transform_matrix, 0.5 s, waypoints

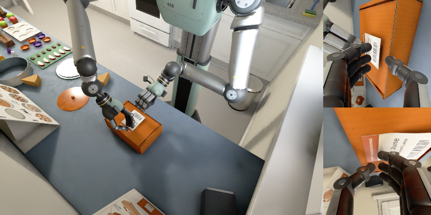R 579 38 969, -9 57 -82, -100 -2 9, 4, tips 0 -12 145, 23 10 146, 0 10 146, -23 10 146. L 456 28 973, 82 -16 -56, -56 5 -83, 25, tips 0 24 145, 23 -19 147, 0 -19 147, -23 -18 147. Base. Camera 817 382 1672, -48 -32 -81, -59 81 3
right matrix: -0.040 -0.996 -0.085 0.579 -0.821 -0.016 0.570 0.038 -0.569 0.093 -0.817 0.969; gripper: 0.004; thumb: 0.000 -0.012 0.145; index: 0.023 0.010 0.146; middle: 0.000 0.010 0.146; ring: -0.023 0.010 0.146
left matrix: -0.158 -0.556 0.816 0.456 -0.986 0.049 -0.157 0.028 0.047 -0.829 -0.557 0.973; gripper: 0.025; thumb: 0.000 0.024 0.145; index: 0.023 -0.019 0.147; middle: 0.000 -0.019 0.147; ring: -0.023 -0.018 0.147
base: 0.000 0.000 0.000

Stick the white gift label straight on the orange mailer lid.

right matrix: -0.022 -1.000 0.007 0.584 -0.944 0.023 0.330 0.029 -0.330 0.001 -0.944 0.972; index: 0.023 0.011 0.148
left matrix: -0.345 -0.534 0.772 0.450 -0.938 0.157 -0.310 0.118 0.044 -0.831 -0.555 1.011; gripper: 0.022; thumb: 0.000 0.020 0.145; ring: -0.023 -0.018 0.146
